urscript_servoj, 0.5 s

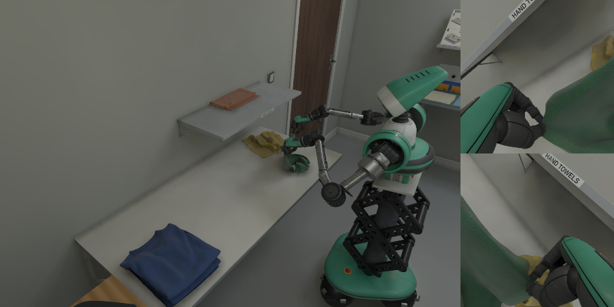R joints 61 38 -54 102 40 -57 29, 610 -66 190, 30 14 -95, 85 42 33, 0, tips 15 32 124, 17 46 124, 6 45 63, -10 43 56, -22 42 51. L joints 39 43 -35 125 14 -84 52, 538 178 191, 32 3 -95, -94 -10 -33, 0, tips 15 -41 124, 17 -56 126, 6 -45 63, -10 -43 56, -22 -42 51. Torso joints 262. Base. Camera -119 1631 1170, 50 -69 -53, -82 -58 -2
servoj([1.0705, 0.6602, -0.9354, 1.7775, 0.6925, -0.9897, 0.5128]) # right
rq_move(255) # right
set_thumb([0.015, 0.032, 0.124]) # right
set_index([0.017, 0.046, 0.124]) # right
set_middle([0.006, 0.045, 0.063]) # right
set_ring([-0.010, 0.043, 0.056]) # right
set_little([-0.022, 0.042, 0.051]) # right
servoj([0.6816, 0.7485, -0.6064, 2.1835, 0.2457, -1.4667, 0.9058]) # left
rq_move(255) # left
set_thumb([0.015, -0.041, 0.124]) # left
set_index([0.017, -0.056, 0.126]) # left
set_middle([0.006, -0.045, 0.063]) # left
set_ring([-0.010, -0.043, 0.056]) # left
set_little([-0.022, -0.042, 0.051]) # left
set_torso([0.262])
set_base([0.000, 0.000, 0.0000])

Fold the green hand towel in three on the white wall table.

servoj([1.1000, 0.7154, -0.8671, 1.8978, 0.6846, -1.0635, 0.5772]) # right
set_thumb([0.018, 0.057, 0.114]) # right
set_index([0.023, 0.022, 0.111]) # right
set_ring([-0.011, 0.043, 0.056]) # right
servoj([0.7731, 0.7495, -0.5656, 2.2269, 0.3230, -1.4906, 0.8506]) # left
set_thumb([0.018, -0.064, 0.113]) # left
set_index([0.021, -0.030, 0.113]) # left
set_ring([-0.010, -0.043, 0.055]) # left
set_little([-0.021, -0.041, 0.051]) # left
set_base([0.000, 0.000, -0.0001])
